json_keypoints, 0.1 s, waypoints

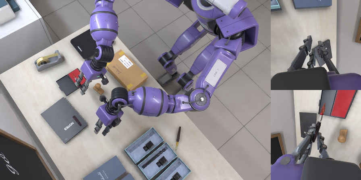R 799 -99 143, 54 -7 -84, -83 7 -55, 12. L 855 125 126, 50 2 -87, 87 0 50, 18. Camera 947 404 1279, -28 -27 -92, -78 62 6
{"right": {"points": [733.5, -90.7, 243.5, 812.3, -100.6, 152.2, 785.5, -98.3, 134.5]}, "left": {"points": [795.1, 122.4, 230.3, 871.4, 125.3, 135.9, 838.4, 125.3, 116.8]}}

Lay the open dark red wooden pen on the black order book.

{"right": {"points": [814.7, -67.4, 212.7, 892.9, -76.2, 121.1, 870.1, -74.4, 105.6]}, "left": {"points": [776.3, 227.0, 260.8, 852.0, 229.9, 165.8, 818.8, 229.9, 147.0]}}
